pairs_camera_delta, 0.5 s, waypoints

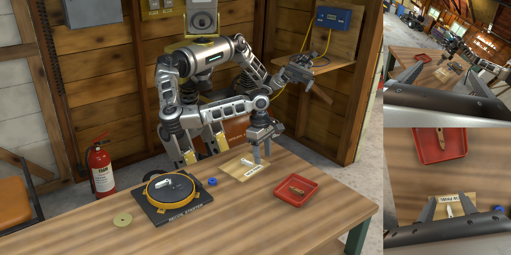R 248 101 1172, 14 91 39, -68 37 -63, 54. L 408 -182 1345, -45 51 -74, -86 -45 21, 110. Base. Camera 745, -4 -87 -49

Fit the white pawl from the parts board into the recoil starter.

R: position x=-37 y=-12 z=+44 rotation rx=+5.9 ry=-3.4 rz=+5.2 | L: position x=+0 y=+0 z=+0 rotation rx=+0.1 ry=+0.0 rz=+0.1 | base forward=+0 left=+0 turn_left=+0.0
